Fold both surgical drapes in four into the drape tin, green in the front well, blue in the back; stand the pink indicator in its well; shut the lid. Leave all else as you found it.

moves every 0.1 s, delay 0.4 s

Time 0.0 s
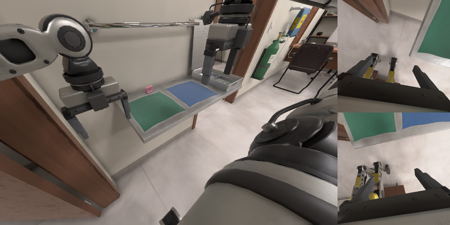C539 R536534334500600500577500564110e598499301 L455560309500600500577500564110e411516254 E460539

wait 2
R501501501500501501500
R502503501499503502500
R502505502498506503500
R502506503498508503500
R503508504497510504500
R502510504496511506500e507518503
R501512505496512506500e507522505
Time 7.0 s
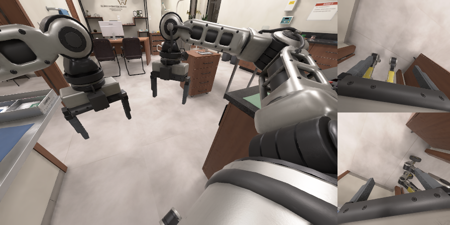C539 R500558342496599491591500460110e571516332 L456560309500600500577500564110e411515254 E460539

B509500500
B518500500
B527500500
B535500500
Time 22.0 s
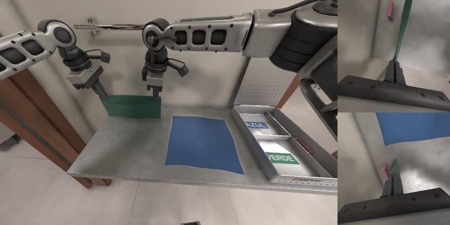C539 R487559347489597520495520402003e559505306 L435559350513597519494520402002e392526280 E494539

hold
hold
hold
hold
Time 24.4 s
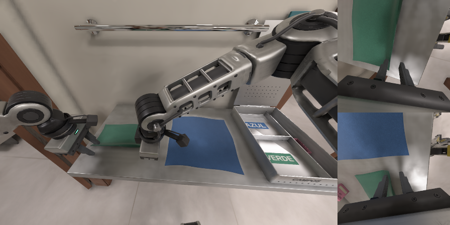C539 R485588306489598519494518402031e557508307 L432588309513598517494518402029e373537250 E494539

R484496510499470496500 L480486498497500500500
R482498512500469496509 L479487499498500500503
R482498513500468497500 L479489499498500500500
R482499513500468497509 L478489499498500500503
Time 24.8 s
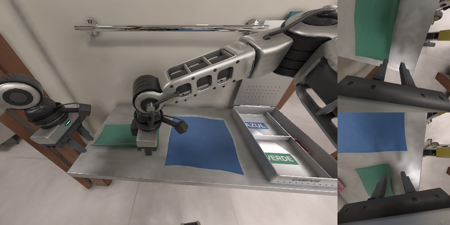C539 R482581307489599509513510401048e557508308 L428580308512599508494509401035e373535250 E494539

R483499514501468497500 L478488499498500500500
R482499514501468497510 L478488498498500500503e497494492
R482499514500469497500 L478488498498500501500e498494493
R483499513500469496508 L478489499498500501503
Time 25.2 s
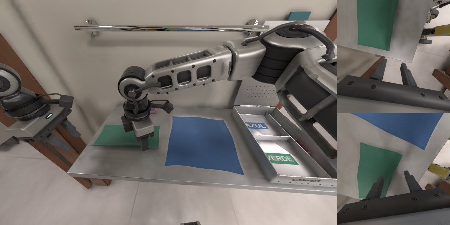C539 R474581313491600503557508418066e550513309 L419574307513599505494506400041e372533246 E494539

R483499513501469496500 L479489499498500500500
R484498513501470497506 L480489499498500500500
R487498511500475498500 L483491499498500500500
R490499509500481498500 L487493499
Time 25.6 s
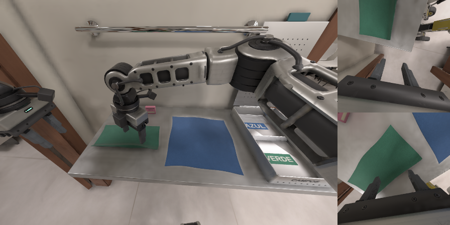C539 R466581319496600500588504453084e540517308 L409570306512599502494503400047e371532243 E494539

R493500505501488499500 L492495499
R496500502501494500500 L496497500500500501503
R499500502500497500500 L498499500
R500500501500499500500
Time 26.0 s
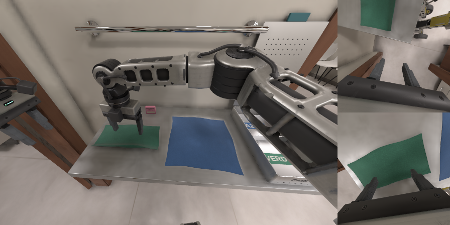C539 R461580323499600499599501485090e532519307 L403566306512599500494501400047e371531242 E494539

hold
hold
hold
hold
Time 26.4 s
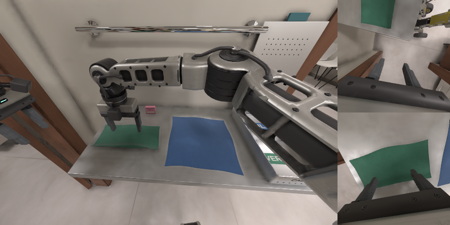C539 R460580324500600500600500495090e529520306 L401565306512599500494500400050e371531241 E494539

hold
R500504500
R499510499
R498518499
R498523499500501500500
R499520499
R500514499
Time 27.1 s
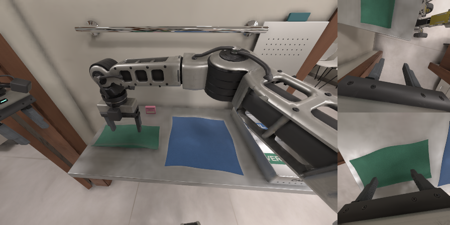C539 R460581324500600500600500494090e529521306 L401565306512599500494500400050e371531241 E494539

R500509500
R500507500
R500504500
R500502500500500500489
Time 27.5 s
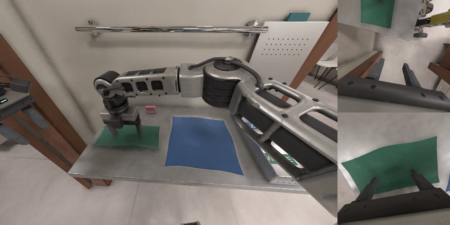C539 R459590324500600500600500493090e528525306 L401565306512599500494500400050e371531241 E494539

R500502501
R500502501500500500490
R501502501500500500490
R501502500500500500490
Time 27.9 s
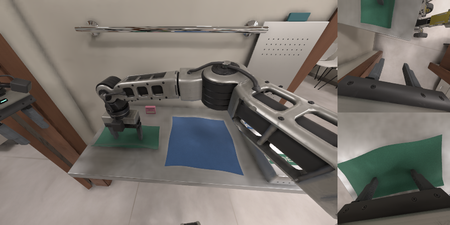C539 R459592324500600500600500493090e528526307 L401565306512599500494500400050e371531241 E494539

R500502500500500500490
R500502501500500500490
R500502500500500500490
R500502500500500500490
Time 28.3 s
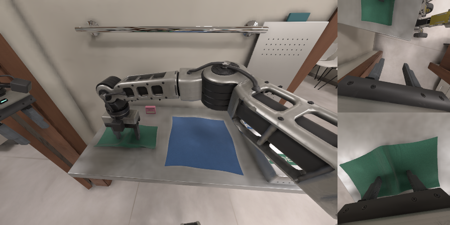C539 R459592324500600500600500493061e528527307 L401565306512599500494500400050e371531241 E494539

R500502500500500500490
R500502500500500500490
R501502500500500499490
R501502500500500499490
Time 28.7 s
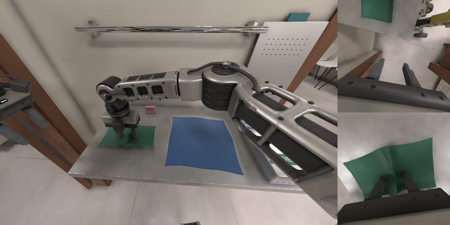C539 R459592324500600500600500493042e528526307 L401565306512599500494500400050e371531241 E494539

R500502500500500500490
R500502501499500500490
R501502500499500500490
R501501500500500500494
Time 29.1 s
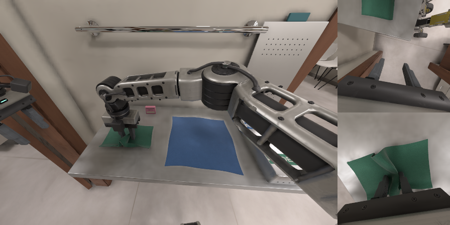C539 R459592324500600501600500493022e528526306 L401565306512599500494500400050e371531241 E494539

R501496500500500500495
R500489500
R500478500
R501469499
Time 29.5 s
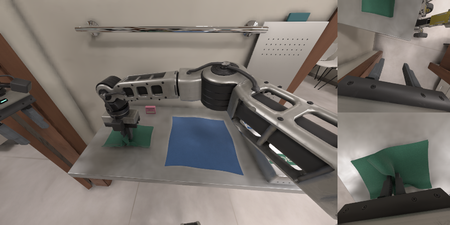C539 R459592324500600500600500493005e528527307 L401565306512599500494500400050e371531241 E494539

R503465498500500500490
R505464497
R512460494
R520458491
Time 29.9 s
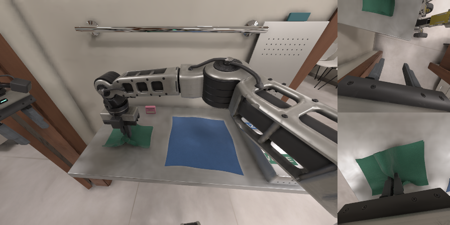C539 R459585324500600500600500493004e529522306 L401565306512599500494500400050e371531241 E494539

R532466488
R541478487e542482502
R547490487
R550497487
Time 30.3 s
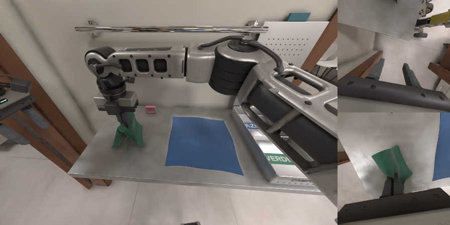C539 R463569322499600500600501493004e535513306 L401565306512599500494500400050e371531241 E494539

R552500488
R552502489
R551502489
R551502488e549501487
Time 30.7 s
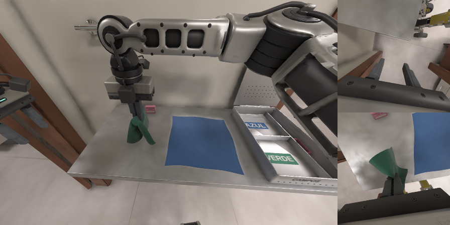C539 R481559316499600501600501494004e556507307 L401564306512599500494500400050e371531241 E494539

R551502488
R552502488
R552502489
R551502489
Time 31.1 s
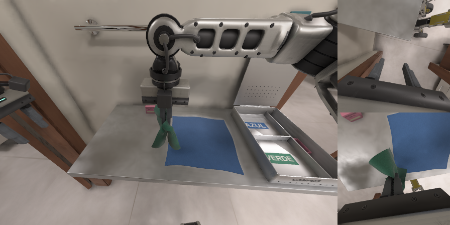C539 R503560311499600500600501493004e578507303 L401564306512599500494500400050e371531241 E494539

R550501489
R548501489e539510465
R540501491
R531501493
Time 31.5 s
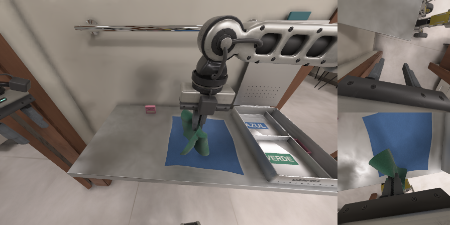C539 R523560307499600500600501494004e594510296 L401565306512599500494500400050e371531241 E494539

R519501496
R509500498500500499500
R503500499
hold
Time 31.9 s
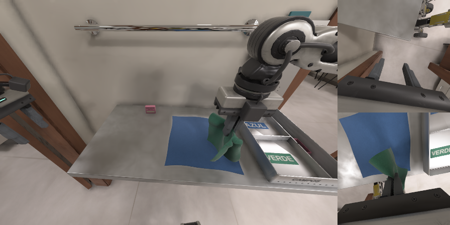C539 R544560302499600500600501494004e614516279 L401564306512599500494500400050e371531241 E494539

hold
hold
hold
hold
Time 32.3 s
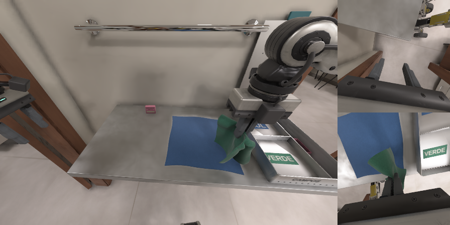C539 R548561300500600500600500494004e615517277 L401564306512599500494500400050e371531241 E494539

hold
hold
hold
hold
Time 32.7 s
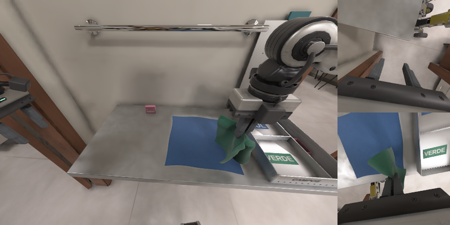C539 R548561300500600500600500494004e615517277 L401564306512599500494500400050e371531241 E494539

hold
hold
hold
R509501500
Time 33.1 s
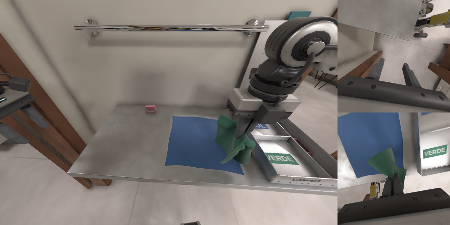C539 R548561300500600500600500494004e615517277 L401564306512599500494500400050e371531241 E494539

R520502501500501500500
R535504501
R545505501500502500500
R548506499500502501500
